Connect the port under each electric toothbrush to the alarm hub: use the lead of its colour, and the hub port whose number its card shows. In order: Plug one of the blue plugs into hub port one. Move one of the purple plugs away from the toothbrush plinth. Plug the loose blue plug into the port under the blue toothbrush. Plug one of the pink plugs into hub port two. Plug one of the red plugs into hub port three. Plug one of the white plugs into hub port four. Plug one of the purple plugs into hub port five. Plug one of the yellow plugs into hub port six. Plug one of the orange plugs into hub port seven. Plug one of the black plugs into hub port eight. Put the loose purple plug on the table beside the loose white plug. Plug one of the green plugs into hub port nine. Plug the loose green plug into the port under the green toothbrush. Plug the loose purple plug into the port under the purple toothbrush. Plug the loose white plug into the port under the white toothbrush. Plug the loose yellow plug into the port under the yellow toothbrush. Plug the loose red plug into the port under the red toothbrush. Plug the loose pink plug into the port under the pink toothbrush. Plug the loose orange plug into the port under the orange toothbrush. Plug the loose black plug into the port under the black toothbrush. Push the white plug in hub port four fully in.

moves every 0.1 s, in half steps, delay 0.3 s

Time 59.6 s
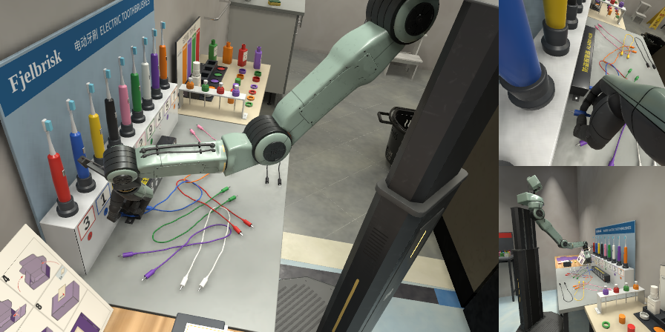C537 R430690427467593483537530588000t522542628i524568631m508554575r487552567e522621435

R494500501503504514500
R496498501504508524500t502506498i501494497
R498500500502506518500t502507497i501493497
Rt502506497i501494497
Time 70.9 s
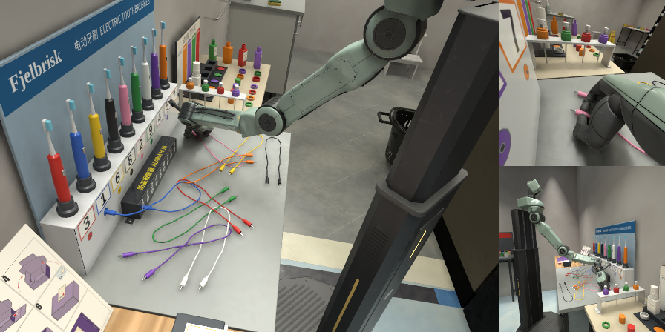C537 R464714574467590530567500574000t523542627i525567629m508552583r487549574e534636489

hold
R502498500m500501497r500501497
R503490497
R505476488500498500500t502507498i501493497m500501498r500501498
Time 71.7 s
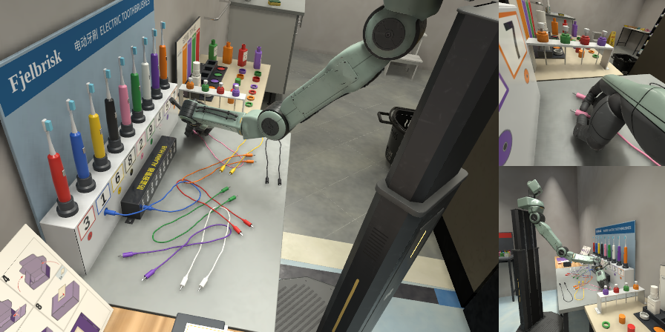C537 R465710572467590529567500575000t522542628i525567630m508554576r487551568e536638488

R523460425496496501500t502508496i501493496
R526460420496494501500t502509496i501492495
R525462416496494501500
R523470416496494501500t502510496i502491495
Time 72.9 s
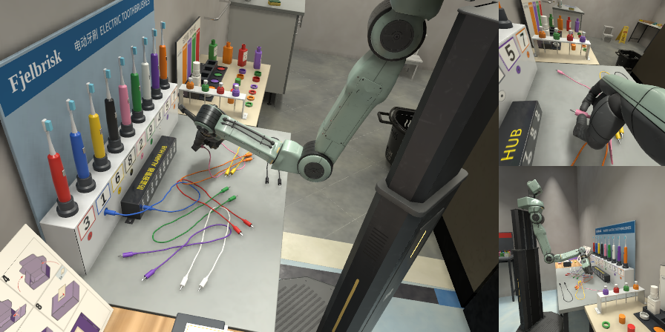C537 R476694520462591516555509583000t523542628i525567630m508554575r486551567e565655463

R502518407492488502500
R498518408492488502500
R494522409492488500500
R491524410490486500500
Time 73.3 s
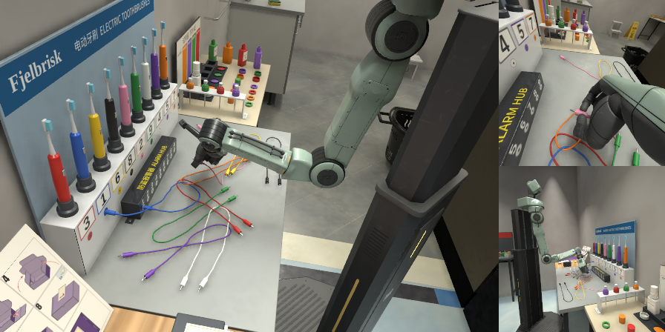C537 R477697497459591508547514587000t523542628i525567630m508554575r486551567e574656457

R487526411490486500500
R482526416490486500500
R477522421490486500500
R465516439489486498500
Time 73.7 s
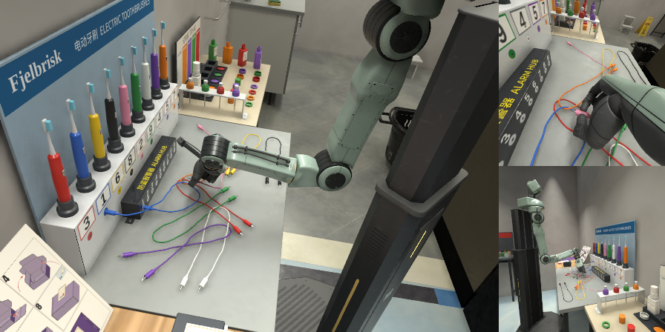C537 R476701479459591500540518590000t522542628i525567630m508554575r486551567e576657456

R453510460491486498500
R446504480492488500500
R445502493492490500500
R457500500494492499500
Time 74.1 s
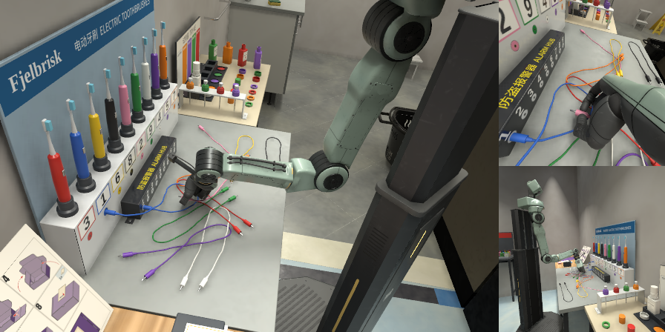C537 R470706463460591490530524592000t522542628i525567630m508554575r486551567e572656454

R473498500t503510496
R487498499t504508497i501492496
Rt503505499i500495498
Rt502504499i500496498
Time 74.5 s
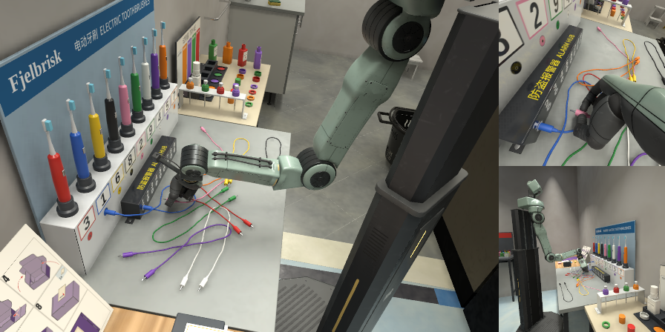C537 R459706461461591482524528593000t522542628i525567630m508554575r486551567e563654453

hold
hold
R488504501499496504500
R476508502500494508500
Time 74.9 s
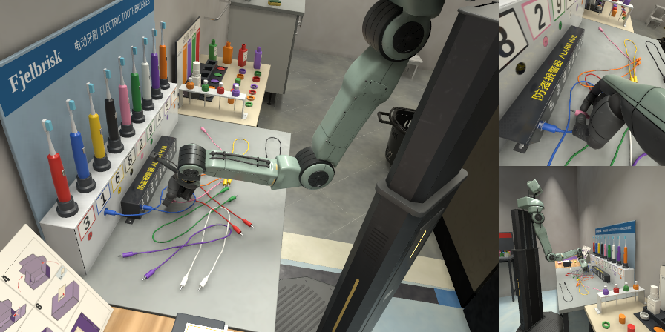C537 R458706461461590482524528593000t524542628i525567631m508554575r486551567e562654453

R472510503502496508500
R472510503501496506500i501495497
R476506504i501495498
R480502503500500502500
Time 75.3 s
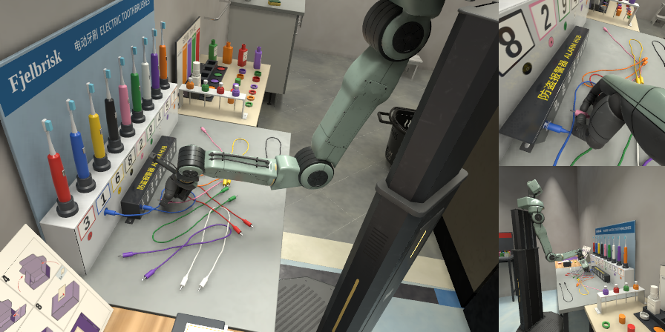C537 R455707461458589481521529593000t524542628i525567631m508554575r486551567e561654453

R484500502
R486498501
R484498504
R486500503
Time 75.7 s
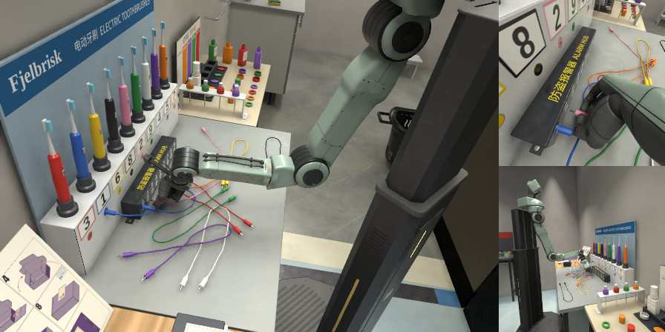C537 R449709462457588481519529594000t524542628i525567631m508554575r486551567e558653453

R490500500i501495497
hold
Rt501505498i501494497
Rt501506497i501493496
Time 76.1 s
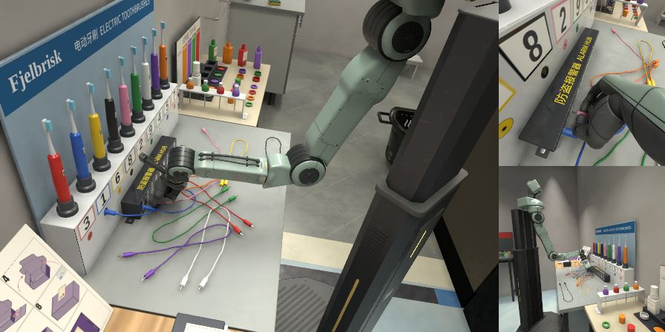C537 R446708462456588481519529594000t524542629i525567631m508554575r486551567e555652453

Rt501507497
Rt501506497
Rt501504498i501496497
Rt501505498i501495497
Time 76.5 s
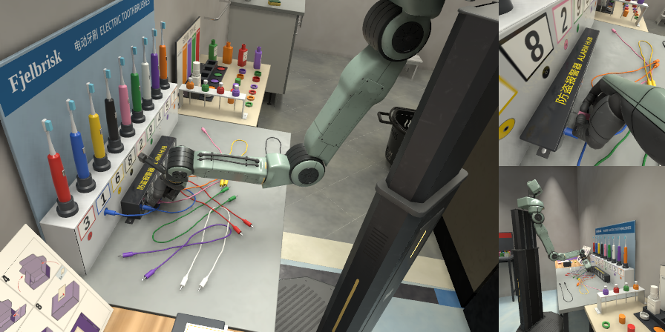C537 R446708462456588481519529594000t524542629i525567631m508554575r486551567e555652453

R506500499t501507497i501493496
R516500498t501504498i501495498
R524500498
R526500498
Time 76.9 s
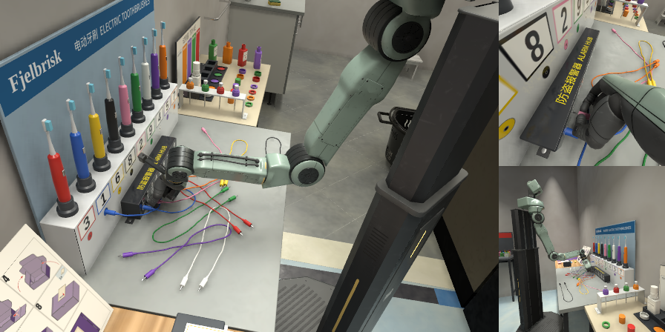C537 R446708462456588481519529594000t524542629i525567631m508554575r486551567e555652453

R518500498
R508500498
hold
hold
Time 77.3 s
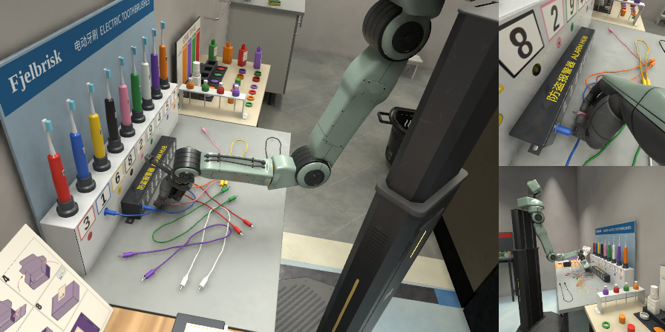C537 R451708462456588481519529594000t524541629i525567631m508554575r486551567e559653453

hold
hold
hold
hold
R495496503499500506500
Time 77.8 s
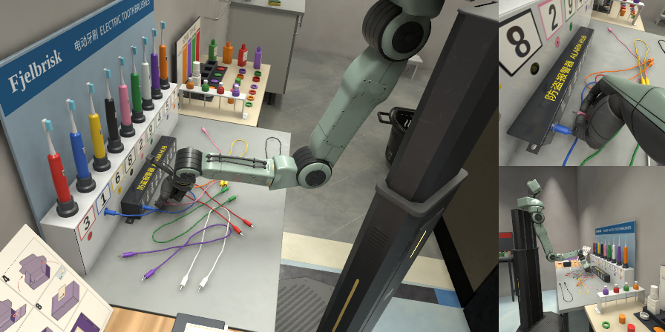C537 R452708462456588481519529594000t524541629i525567631m508554575r486551567e560653453

R489494505501502512500
R486494503
R484498502
R482500502
R484500502
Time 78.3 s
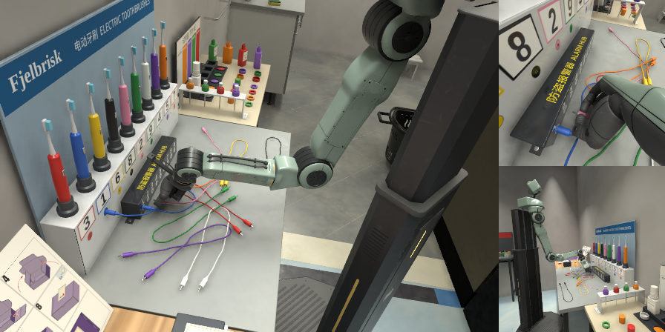C537 R450708462452586482518530594000t524541629i525567631m508554575r486551567e560654453

R484500502
R486500501
R492498502
R496498501t500506498i501495497
